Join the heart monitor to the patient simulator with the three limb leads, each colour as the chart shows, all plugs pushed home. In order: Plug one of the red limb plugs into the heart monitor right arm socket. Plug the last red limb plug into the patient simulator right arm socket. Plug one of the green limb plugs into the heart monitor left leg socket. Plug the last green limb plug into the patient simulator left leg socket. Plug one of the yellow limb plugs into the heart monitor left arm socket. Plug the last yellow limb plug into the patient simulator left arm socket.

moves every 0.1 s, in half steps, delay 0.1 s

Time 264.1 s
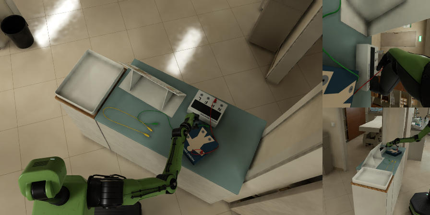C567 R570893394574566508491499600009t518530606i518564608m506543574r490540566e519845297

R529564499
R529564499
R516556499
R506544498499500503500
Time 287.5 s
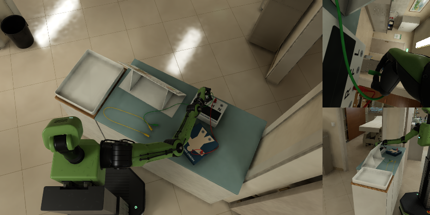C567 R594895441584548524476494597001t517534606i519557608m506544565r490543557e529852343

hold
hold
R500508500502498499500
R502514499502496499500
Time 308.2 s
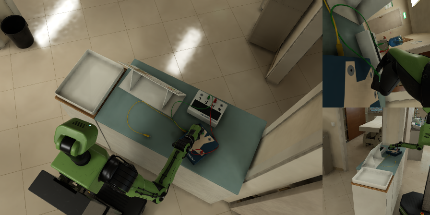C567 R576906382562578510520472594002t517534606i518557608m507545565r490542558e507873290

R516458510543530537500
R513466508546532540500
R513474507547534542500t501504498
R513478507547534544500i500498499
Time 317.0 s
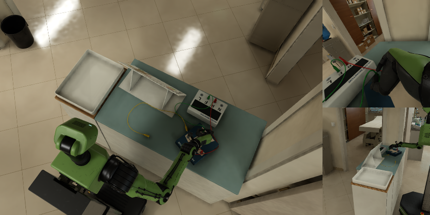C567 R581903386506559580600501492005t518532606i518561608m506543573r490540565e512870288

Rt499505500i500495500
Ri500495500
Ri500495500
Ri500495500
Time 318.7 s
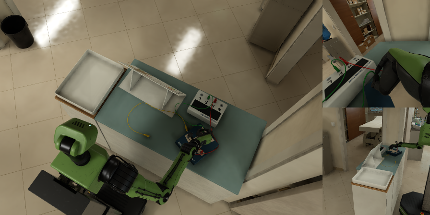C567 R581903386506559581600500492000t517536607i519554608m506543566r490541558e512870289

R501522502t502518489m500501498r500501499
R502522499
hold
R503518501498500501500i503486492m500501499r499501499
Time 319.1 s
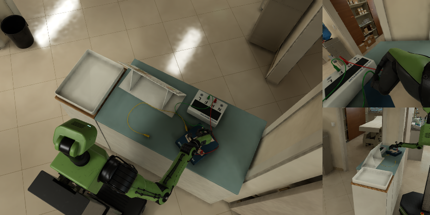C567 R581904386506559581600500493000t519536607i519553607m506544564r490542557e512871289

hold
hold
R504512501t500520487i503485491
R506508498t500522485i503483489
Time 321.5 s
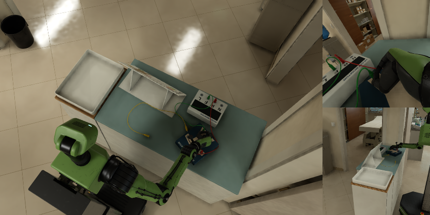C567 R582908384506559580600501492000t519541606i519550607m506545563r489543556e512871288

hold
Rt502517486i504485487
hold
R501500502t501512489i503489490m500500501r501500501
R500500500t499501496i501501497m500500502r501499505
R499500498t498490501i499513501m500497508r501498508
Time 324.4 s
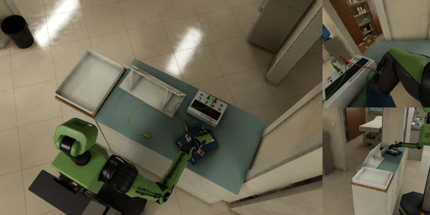C567 R581904387506559580600501492006t518532606i518563608m506544574r490540566e512871289

Ri500496500
Rt500502500i501496500
Ri501496500
Rt500501500i501496500
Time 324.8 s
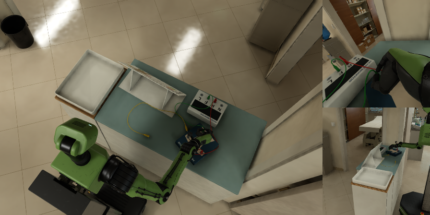C567 R581904387506559580600501492000t518536606i518558608m506544574r490540566e512871289

Rt500502500i500496500
Rt500499500i500499500
Rt501505496i501494496m500500499r500500499
Rt501512492i502488491m500500497r500500497
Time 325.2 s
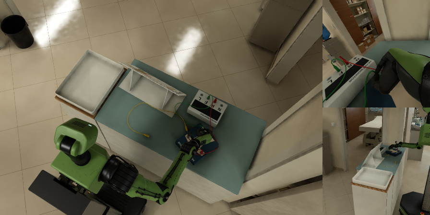C567 R581904387506559580600501492000t518537607i519555609m506544574r490540566e512871289

Rt502516490i503485489
Ri503484490m500500497r500500497
R499500498t502511495i501489494m500500497r500500497
R501504496t501506497i501494497m500500497
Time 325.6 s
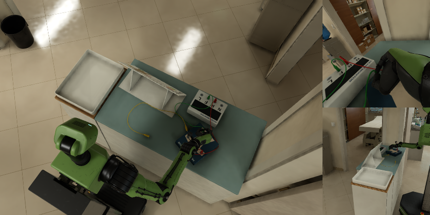C567 R581904387506559580600501492000t517538605i520553607m507544571r490540563e512871289

R503508495i501493496m500500497r500500497
R503512495t502509496i502491495m500500497r500500497
R501516497t502511495i502490494m500500497
R501520497t502513494i503488493m500500497r500501498
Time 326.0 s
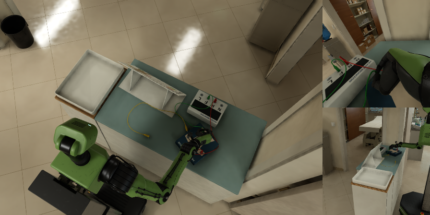C567 R581904387506559581600501492000t517537605i519553607m507544567r490540559e512871289

R501520497t502514493i503487492m500500497
R501520497t502516492i503485491m500501498
Ri503485490r499501499
Rm500501499
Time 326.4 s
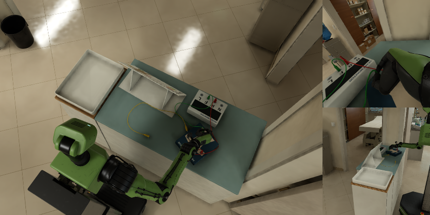C567 R581904387506558581600500493000t518538605i519553607m507544563r490541557e512871289

Rr500501499
Rt502518489i503483488r500501499
Rt503519488i504482487
hold
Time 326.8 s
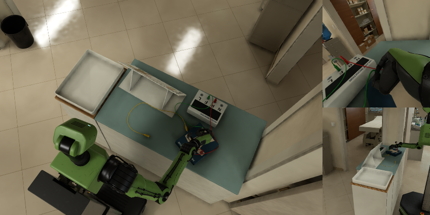C567 R581904387506558581600501493000t518539604i520553607m507545563r490543556e512871290

R503518495
R503520495i504482488
hold
R503522495
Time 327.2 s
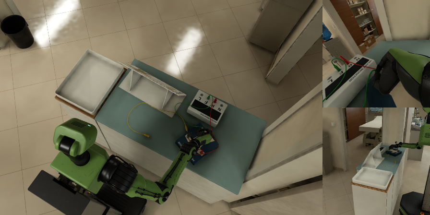C567 R581905387506558581600500493000t518539604i519553606m507545562r490543556e512871290

hold
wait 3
R503522497
hold
R503524497
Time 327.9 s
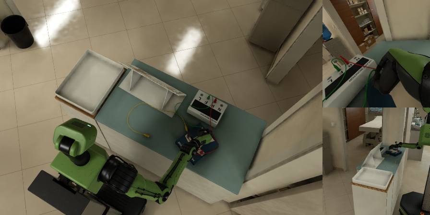C567 R581905387506558581600500493000t518539604i519553606m507545562r490543556e512871290

hold
hold
hold
R501516496
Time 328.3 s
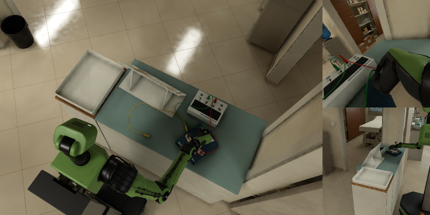C567 R581906387505559581600501493000t518539604i519553606m507545562r490543556e511871290

hold
R501514496t502518489
R501510497t501512494i502489493m500499503r500499502
R501504502t500501500i500501499m500498507r500499505
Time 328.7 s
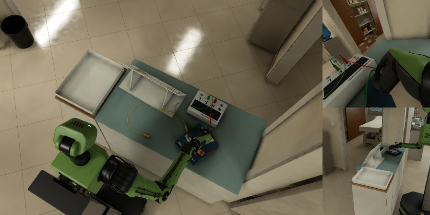C567 R581906387505559581600501493000t518539604i519553606m507545562r490543556e511871290

R501502502t499492502i498511501m500500508r500498509
Rt499490502i498512501m499501507r500498508
Rt499489503i498511501m499500506r500499505
R500498500t500495501i499504501r500500502
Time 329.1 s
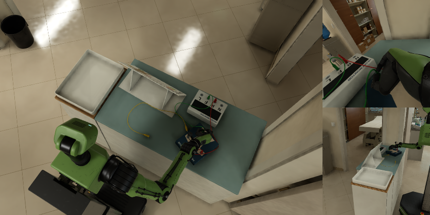C567 R581906387505559580600501492005t518533605i518561607m506544571r490540564e511871290

R500490494t500499500m500500502
R498480488i500499500
R498472482
R498470480499502498500
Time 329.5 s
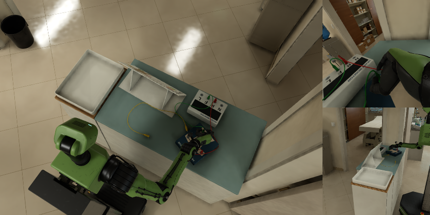C567 R581905387506559580600501492011t517528606i517566608m506544574r490540566e512871289

R498480486i500499500
hold
hold
hold
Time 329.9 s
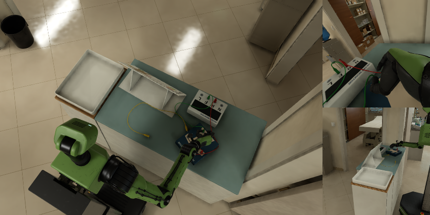C567 R581900383507559580600500491011t517529606i517566608m506544574r490540566e513869285

R500488494t500498500i500501500
R498474486501500497500
R494458475495496491500
R488450468487492485500m500499500
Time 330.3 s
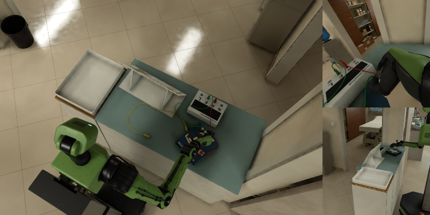C567 R581899383507559580600500491012t517528606i517566608m506544574r490540566e514869283

R475452460475482474500
R458462452465472467500
R443474444458466465500
R434484441454464468500
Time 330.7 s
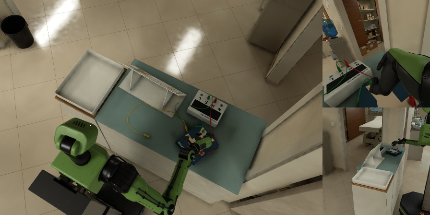C567 R577890375508568573599486501013t517527606i517566608m506543574r490540566e518862270

R428500437453464471500
R424514431452464475500
R424528425452464479500
R427536420451466484500
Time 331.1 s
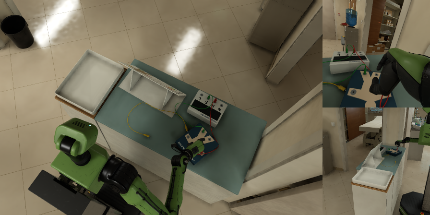C567 R562888360511588547588470537013t517527606i517566608m506543574r490540566e521852255

R432544414452468488500
R437548413453468491500
R442552409456470493500
R446552408456472495500
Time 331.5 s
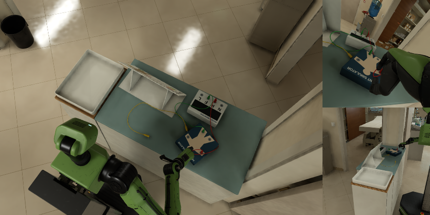C567 R550895345512597522575477561013t517527606i517566608m506543574r490540566e522841245

R449550405457472497500
R452544406460474498500
R461536420466478500500
R471526440475484501500
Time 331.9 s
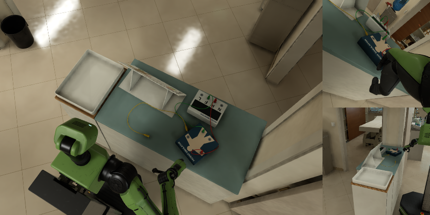C567 R539907323515599492558498581013t517527606i517566608m506543574r490540566e521833238

R485514465
hold
R499500498498500501500
hold
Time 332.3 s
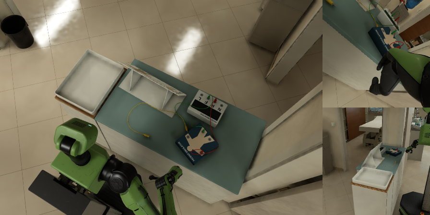C567 R535910315515597482552507585013t517527606i517566608m506543574r490540566e521829236

hold
R500498500500500500500
B500500506
B500500516
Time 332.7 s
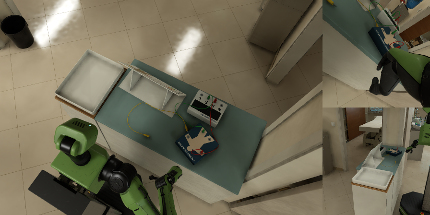C567 R535910315516597482552508585013t517527606i517566608m506543574r490540566e521829236

B500500530
R499500503 B500500542
B500500554
B500500563
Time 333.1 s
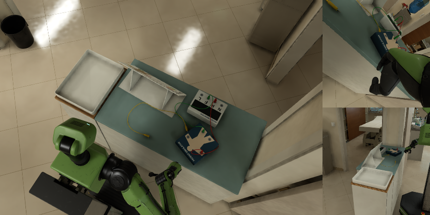C567 R534910323517597483546508589013t517527606i517566608m506543574r490540566e526829243

B500500570
B500500576
B500500581
B500500582
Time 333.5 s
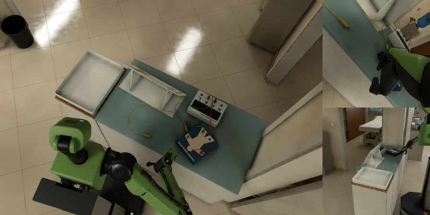C567 R528910343520597487528508596013t517527606i517566608m506543574r490540566e535830263

R498500501 B500500583
B500500580
B500500577
B500500571
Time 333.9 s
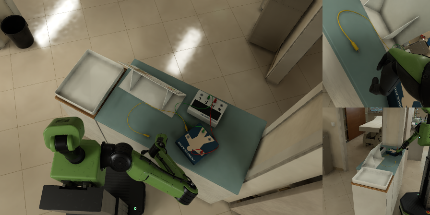C567 R515910365523597491505508600013t517527606i517566608m506543574r490540566e541830289

B500500563
B500500553
B500500542
B500500530
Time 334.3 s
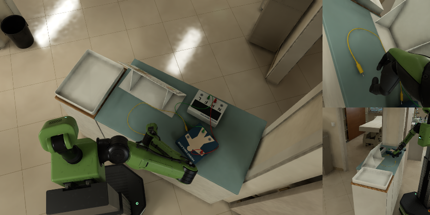C567 R502910381524597496487508599013t517527606i517566608m506543574r490540566e542830310

B500500517
R502500499
hold
hold
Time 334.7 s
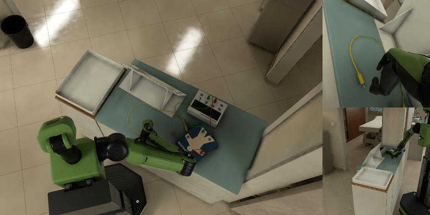C567 R497910385524597497481508598013t517527606i517566608m506543574r490540566e541830317

hold
hold
R496518493499504511500
R491536486500508521500
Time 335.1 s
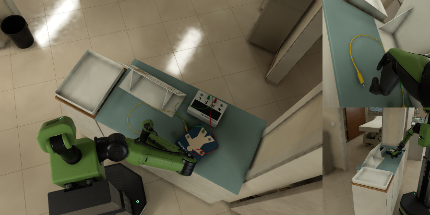C567 R497910385523597497481508598013t517527606i517566608m506543574r490540566e541829317

R490546480500510527500
R488542481502510527500
R492538488503506518500
R497534497504502507500
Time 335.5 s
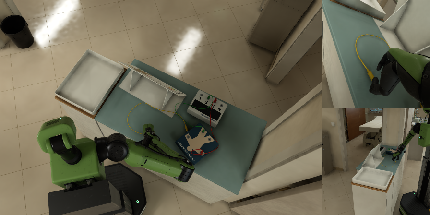C567 R495918381508600497486504599013t517527606i517566608m506543574r490540566e539832311

R498526501
R498518501502500499500
R498512501
R501506502501500497500
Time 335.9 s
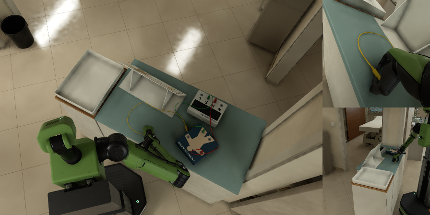C567 R494924381505600499487502599013t517527606i517566608m506543574r490540566e534838305

hold
R500502500i500501500
hold
hold
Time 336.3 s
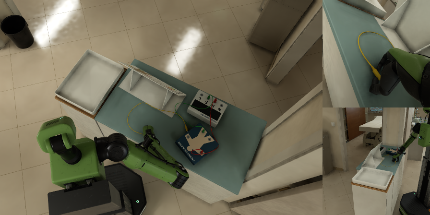C567 R494925381505600499487501599012t517527606i518566607m506543574r490540566e533840305

Rt500504500i500497501
Rt500505500i500496501
hold
Rt500503500i500495500
Ri500495500
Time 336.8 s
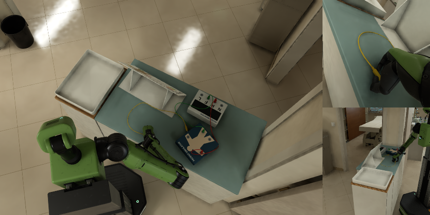C567 R494925381505600499487501599008t517531606i518564608m506543574r490540566e533840305

Rt500502500
Rt500502500i500495500
Rt500499499i500499499
Rt501501498i501497498m500501498r500500499
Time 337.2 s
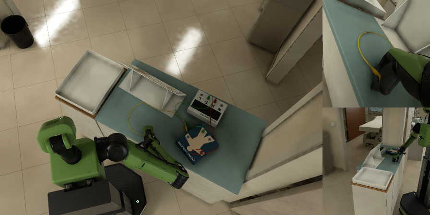C567 R494925381505600499487501599003t517533607i518559608m506543574r490540566e533840305

Rt501504497i501496497m500500497r500500497
Rt501505498m500500497
Rt500505499i500495499m500500497r500500497
Rm500500497r500500497
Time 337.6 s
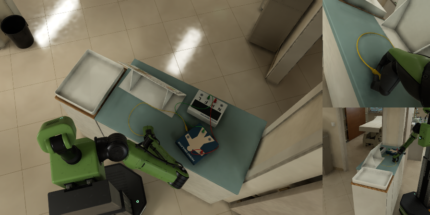C567 R495925381505600499487502599002t518534605i519558606m506543572r490541564e532840304

Rt501505498m500500497
R502498499501500502500t501506498i501495498m500500497r500501497
R504492499500498506500m500500497r500501497
R508484500499494511500i501494498m500500497
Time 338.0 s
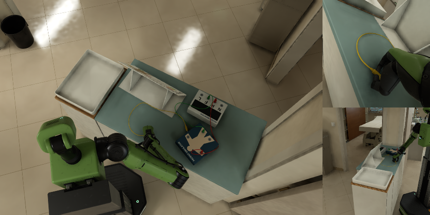C567 R495925381505600499487501599001t518534606i519557607m506543568r490541560e533839305

R517482501497486511500m500500497r500501497
R525484501495480510500
R525492501493480517500
R521498502493484525500t501506497m500501499r500501499
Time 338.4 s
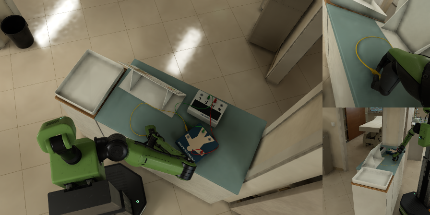C567 R498921381498600498478502598001t518534606i519557608m506543564r490542556e542827315

R517500501493488531500
R518496498493488531500
R531496499496478520500
R544496501500468506500
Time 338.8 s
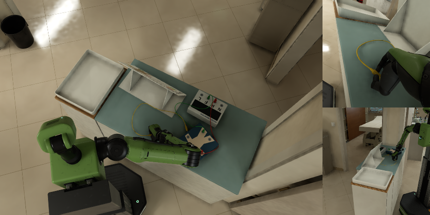C567 R501921381479597492468501595001t518534606i519557608m506544563r490543556e546817326

R547496504505464494500
R542498508507466487500
R539498511510468484500
R538498513514468483500
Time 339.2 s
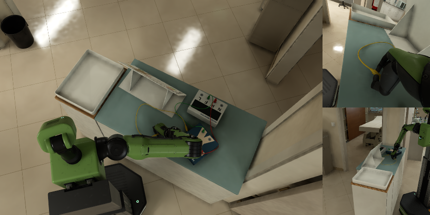C567 R510920382482598489447500585001t518534606i518557608m506544563r490543556e548811334

R536500516515468481500
R533502517517470480500
R531502520519472481500
R529500520520474483500
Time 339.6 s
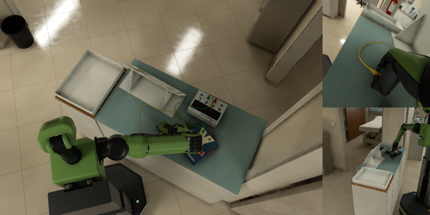C567 R517920384495600495431500573001t518534606i518557608m506544563r490543556e548809338

R527502521522474483500
R525502521524474482500
R524502524526476482500
R522502524528478483500
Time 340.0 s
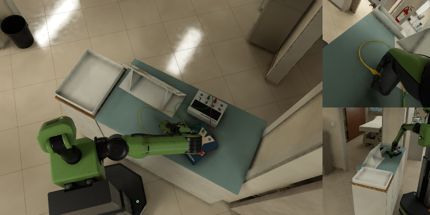C567 R524921390508599513417500556001t518534606i518557608m506544563r490543556e548810337

R520504525528480483500
R518504524531482484500
R518506524531484486500
R515508522531486486500
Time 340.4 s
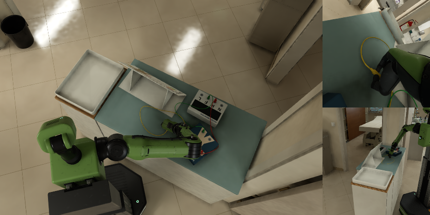C567 R529921396516593534410500543001t518534606i519557608m506544563r490543556e547815332

R512510517527490487500
R506512513524494490500
R504508507515496493500
hold
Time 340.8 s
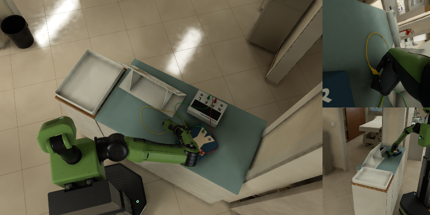C567 R532923400520583552407500536001t518534606i519557608m506544563r490543556e544823326

hold
hold
Rt500503499i500497498
Rt500500501i500499500
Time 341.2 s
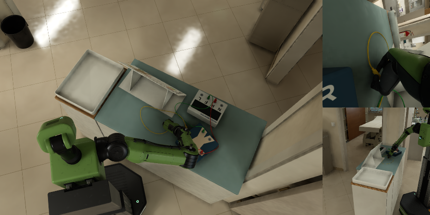C567 R532923401521581555406500535001t518534606i519557608m506544563r490543556e544825325

Rt500498500i500501500
Rt500497500i500503500
Rt500496499i499504500
Rt500495501i499507500m500499503r500499502
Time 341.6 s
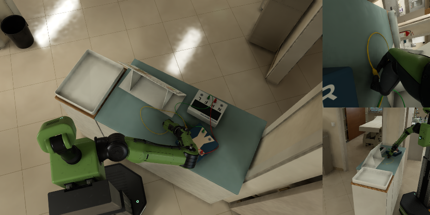C567 R532923401521581555406500535004t518532606i518558608m506544563r490543556e544825325

Rt500498500m500500506r500498506
Rm500499507r500497507
Ri500501500m500500506r500498507
Rm500500505r500499505
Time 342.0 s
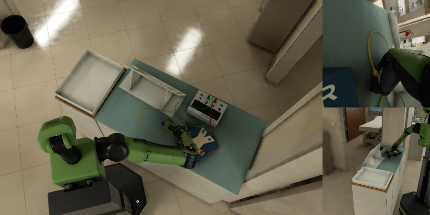C567 R532923401521581555406500535010t518529607i517565608m506544568r490541561e544825325

R500492500497498503500m500500504
R501480502494492506500
R503466503490486514500
R505456503486482523500
